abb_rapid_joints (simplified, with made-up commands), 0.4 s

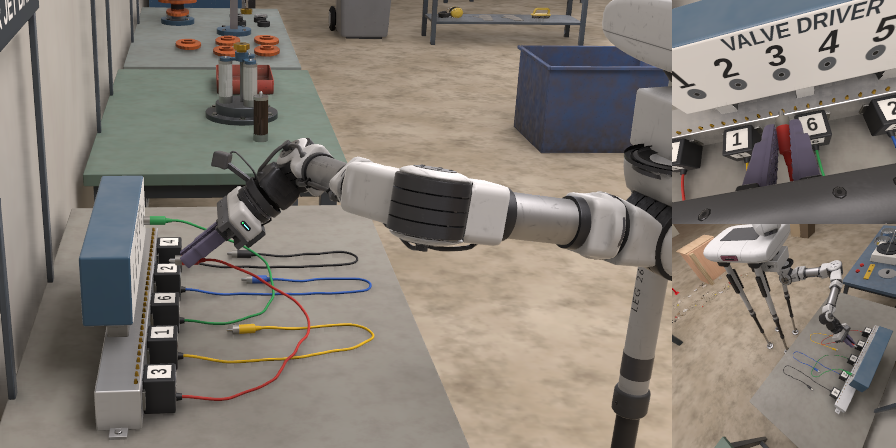R joints -4 103 99 98 130 73 -89, 785 -409 140, 74 -20 -64, -26 -97 0, 13. Torso joints 584. Base. Camera 1155 1042 760, -36 -86 -35, -93 38 3
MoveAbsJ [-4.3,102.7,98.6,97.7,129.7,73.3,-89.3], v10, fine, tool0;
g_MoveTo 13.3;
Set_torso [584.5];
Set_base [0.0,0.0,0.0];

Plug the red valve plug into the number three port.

MoveAbsJ [-1.7,101.7,98.8,90.7,129.5,70.7,-85.6], v80, fine, tool0;
g_MoveTo 0.0;
